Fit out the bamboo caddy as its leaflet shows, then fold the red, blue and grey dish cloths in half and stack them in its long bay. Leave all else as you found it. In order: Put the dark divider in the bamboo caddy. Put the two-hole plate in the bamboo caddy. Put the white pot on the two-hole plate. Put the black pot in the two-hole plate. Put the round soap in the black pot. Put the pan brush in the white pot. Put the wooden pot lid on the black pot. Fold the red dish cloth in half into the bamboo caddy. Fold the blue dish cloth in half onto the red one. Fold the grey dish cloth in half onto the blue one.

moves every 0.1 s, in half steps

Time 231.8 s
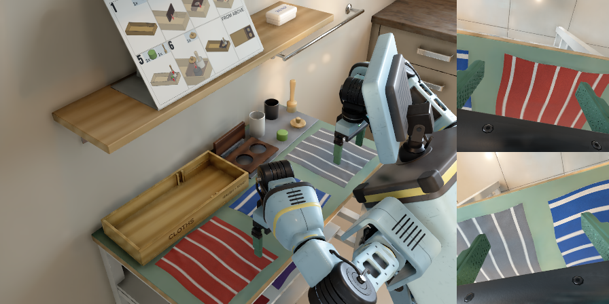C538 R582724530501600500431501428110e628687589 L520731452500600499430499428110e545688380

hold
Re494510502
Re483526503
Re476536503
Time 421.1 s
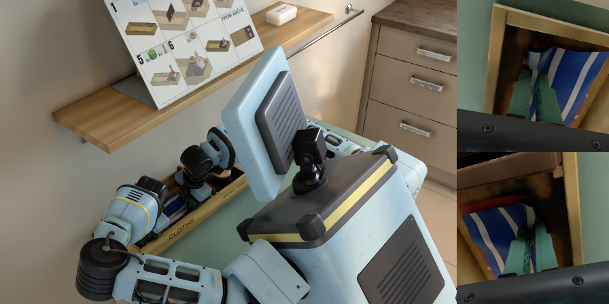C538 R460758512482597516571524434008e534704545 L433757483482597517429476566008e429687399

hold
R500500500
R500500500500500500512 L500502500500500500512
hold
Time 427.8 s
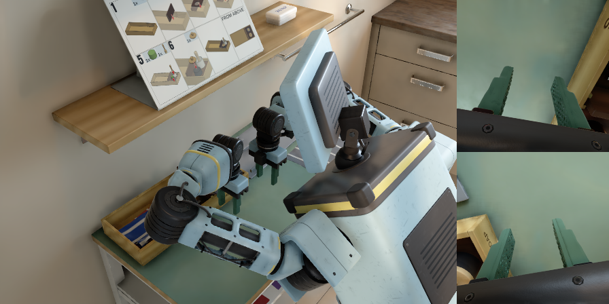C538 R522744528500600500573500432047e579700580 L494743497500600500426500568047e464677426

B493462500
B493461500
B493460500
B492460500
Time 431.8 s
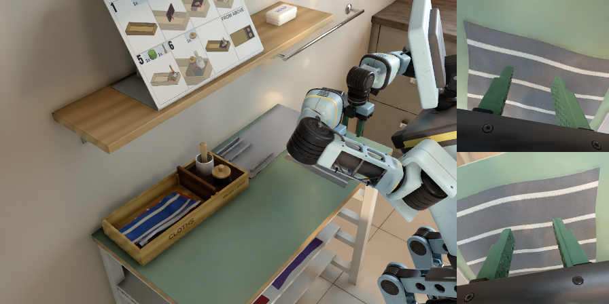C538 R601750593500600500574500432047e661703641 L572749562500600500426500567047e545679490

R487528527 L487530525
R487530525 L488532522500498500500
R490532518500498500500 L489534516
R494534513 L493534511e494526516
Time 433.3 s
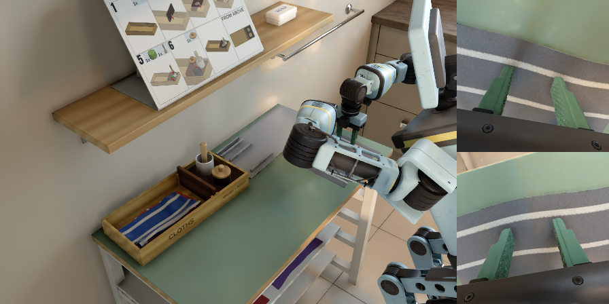C538 R599763598500600500574500433047e662711642 L570763567500600500426500567047e543688497

R500506500 L500506500
R500506500 L500508500
R500506500 L500508500
R500506500 L500506500
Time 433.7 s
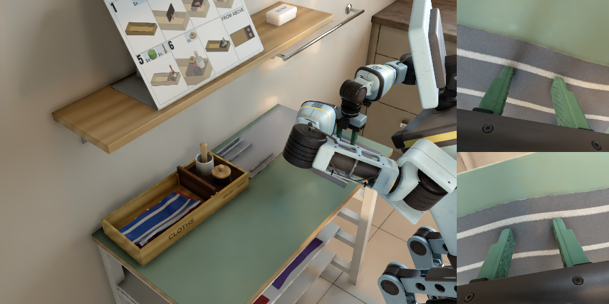C538 R599764598500600500574500433047e662712643 L570763567500600500426500567047e543688497

R498506501 L500508500
R498508501500500500497
L500506500500500500497
R498506501500502500495 L500506500500500500493
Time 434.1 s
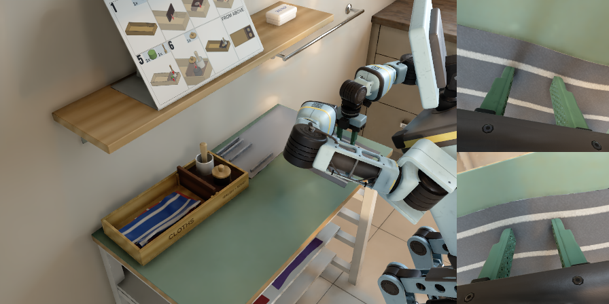C538 R599765598500600500574500433044e662712642 L570764566500600500426500567044e543688497

hold
R499506503501500502493 L498506501500500500493
hold
R499506503500500500492 L497506502501500502492
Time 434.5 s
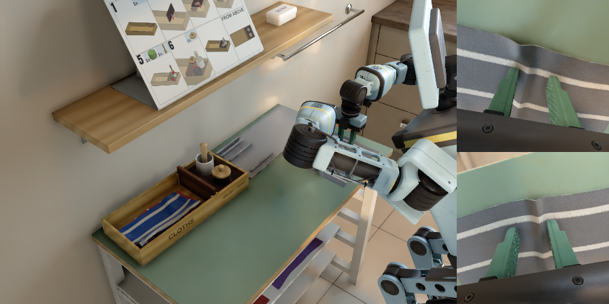C538 R599765598500600500574500433028e662712643 L571764566501600500426500567028e543688497

hold
R498506504500500500493 L498506501500500500493
hold
R498506501501500502493 L498508501500500500493
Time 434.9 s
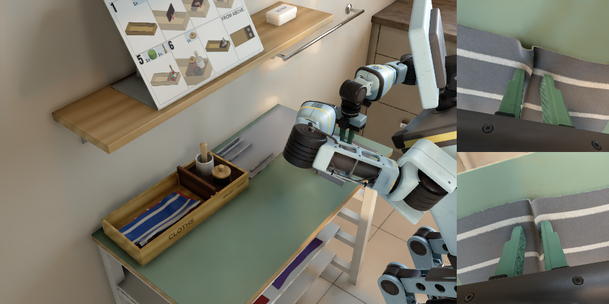C538 R599765598500600499574500433015e662712643 L571764566501600500426500567015e543688497

L498506501
R499508503500500500494 L497506499501500502494
hold
R498506504
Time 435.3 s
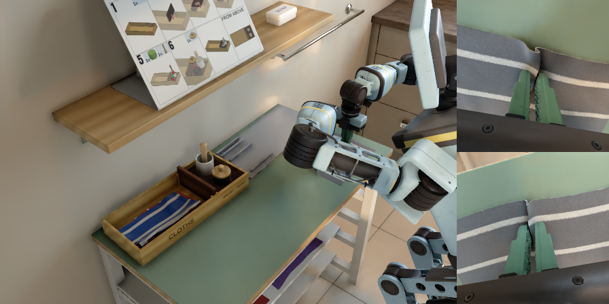C538 R599765598500600499574500433007e663712643 L571764566500600501426500567008e543688497

L497506502498500501495
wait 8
R498508504
hold
L497508502
R498506504
hold
L495506503
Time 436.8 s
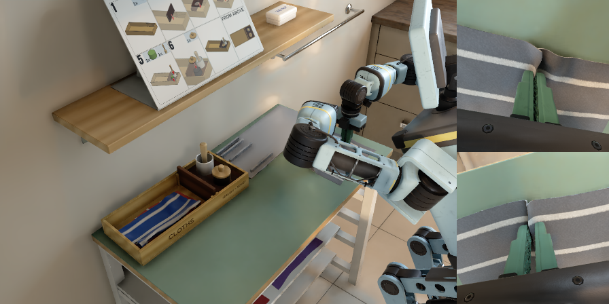C538 R599765598500600499574500433007e663712643 L571764566500600500426500567002e543688497

hold
hold
R498508504502500499495
hold
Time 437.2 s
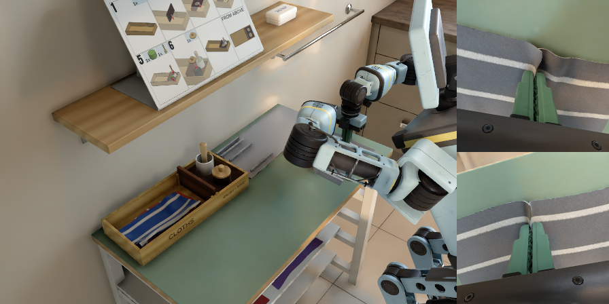C538 R599765598500600500574499433002e662712642 L571764566500600500426500567002e543688497

R498506504
L497508502
hold
hold
L496506500
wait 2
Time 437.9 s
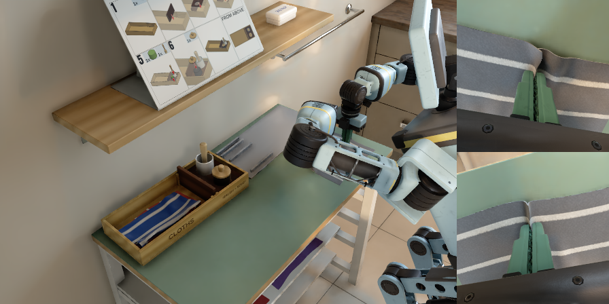C538 R599765598500600500574499433002e662712642 L571764566500600500426500567002e543688497

R498504504 L497504502e496510498
R498498504501502502500 L497498502
R498490501 L498490501
R500480500 L498480501
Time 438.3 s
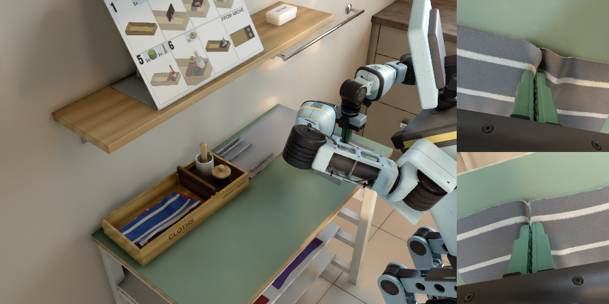C538 R599764598500600500574500433002e662712643 L570763567500600500426500567002e542688497

R502474499 L501476497
R500474500 L499474498
R499474498 L499474498
R500474496 L499474498
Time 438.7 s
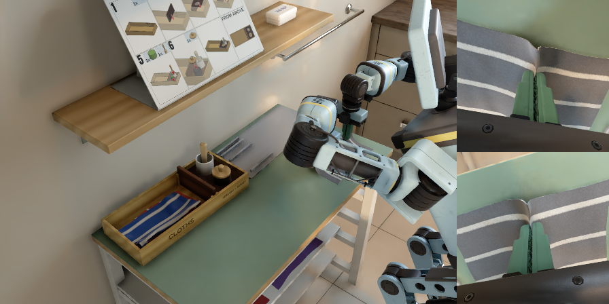C538 R599758598500600500574500432002e662709642 L570757566500600500426500567002e543686496

R501474494 L501474497
R501474494 L501472497
R500474496501502502500 L501474497502502499500
R500474496 L500474496
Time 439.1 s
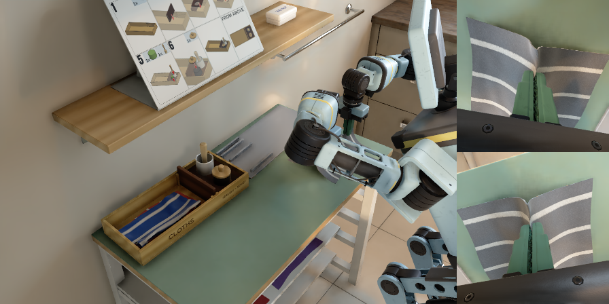C538 R599753597499600501573501432002e662706642 L570752566500600500426499567002e544683494

R500474496 L500474496
R500474496 L501474497501500502500e501494494
R501474494 L501474497
R501474494 L500476496
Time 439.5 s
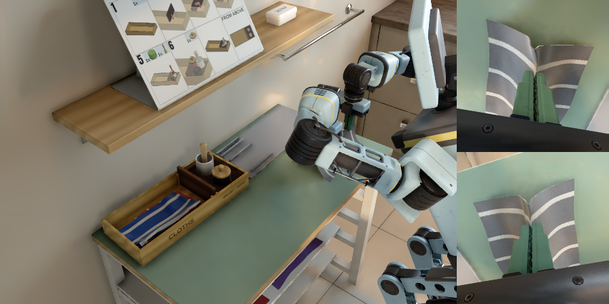C538 R599747596499600501573501432002e661703641 L570746565499600501426498568002e544681492

R501476494501500502500 L498476494
R500476493 L500474493501500502500
R501476490501500502500e496478493 L502474492
R501476490502500503500 L501476490502502503500
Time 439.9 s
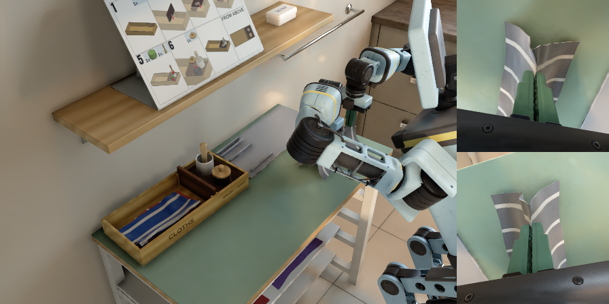C538 R599742595498600502573503432002e660700640 L570740563498600502426497568002e545679490

R500476488 L498478489
R499478487504500502500 L500478488502500503500
R500480486504500502500 L500478486504500502500
R502480485505500504500 L500480486505500504500
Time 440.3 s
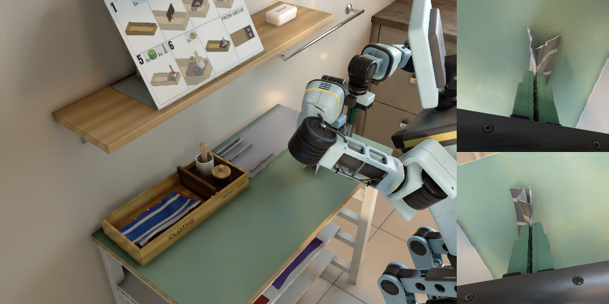C538 R599737592495600504573506432002e659696639 L570736561496600504427494568002e545676486

R500478486503500505500 L500480486503500505500
R500478486503500505500 L500478486503500505500
R500478486502500503500 L500478486
R499478484504500502500 L501478483504500502500
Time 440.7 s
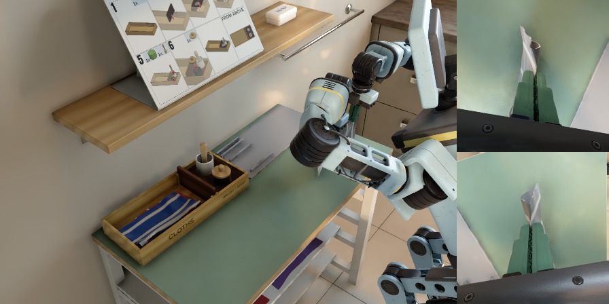C538 R599732589492599507573510432002e658693637 L570731558493600507427490568002e546674481

R499480484504500502500e498472489 L502480485505500504500
R500482486503500505500e501470490 L500482486
R501486490502500503500e506472494 L501486490502500503500
R501492494501500502500e506474494 L500490496
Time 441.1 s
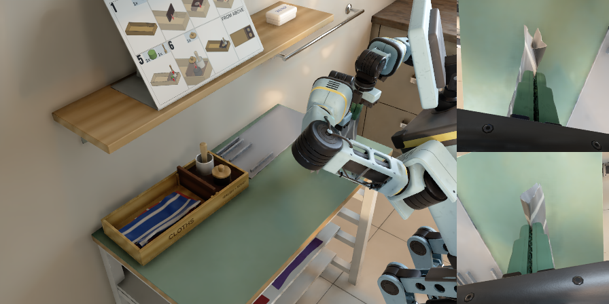C538 R599728586490599509572514432002e658687635 L570727555490599510428486568002e547673477

R499496498e502486496 L499496498
hold
R500500500
hold
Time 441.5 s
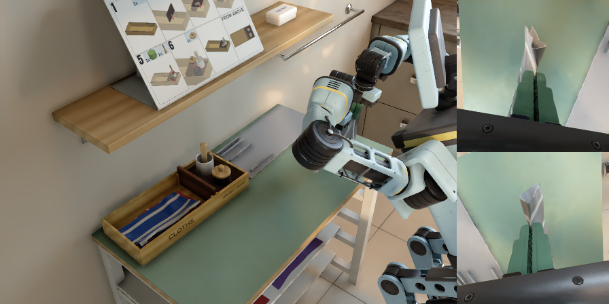C538 R599728586490599509572514432002e659686635 L570727555490599510428486567002e547673477

hold
hold
hold
hold
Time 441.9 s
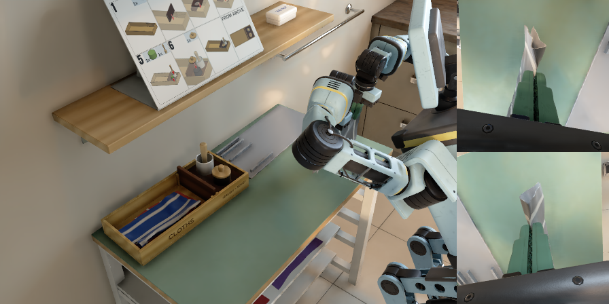C538 R599728586489599509572514432002e659686635 L570727555490599510428486567002e547673477

hold
hold
hold
hold
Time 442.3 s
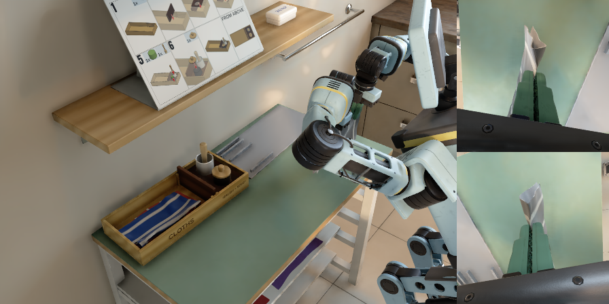C538 R599728586489599509572514432002e659686635 L570727555490599510428486567002e547673477

B500501500
B501504500
B501506500
B502509500
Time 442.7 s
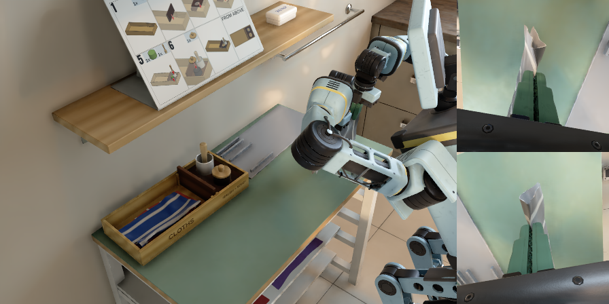C538 R599728585489599509572514432002e658686634 L569727554490599510428486568002e546673476

B502512500
B503514500
B503516500
B503518500
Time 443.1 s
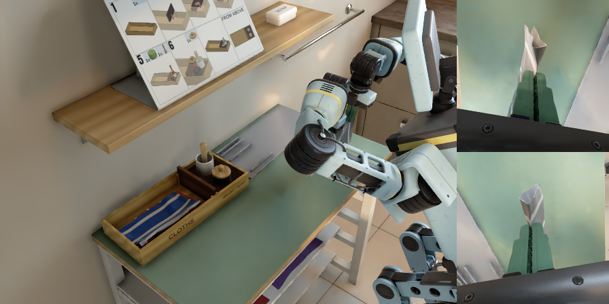C538 R593728581489599509572514432002e653686630 L564727550490599510428486567002e541673473

B504521500
B505524500
B505526500
B505527501
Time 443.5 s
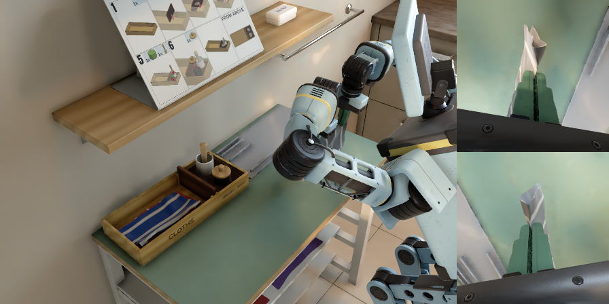C538 R585728576489599509572514432002e645686624 L556727544490599510428486567002e533673467

B505529501
B506531500
B506533500
B506534500
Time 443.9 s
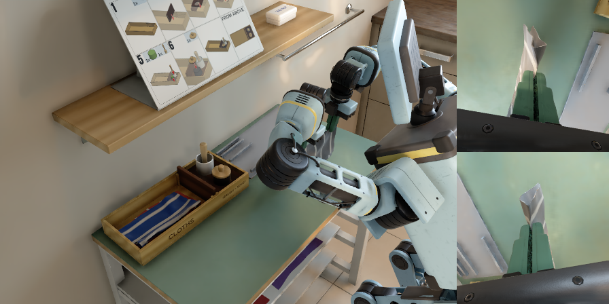C538 R576728569489599509572514432002e634686616 L547727537490599510427486567002e522673459

B506535500
B507536500
B507538500
B508539500
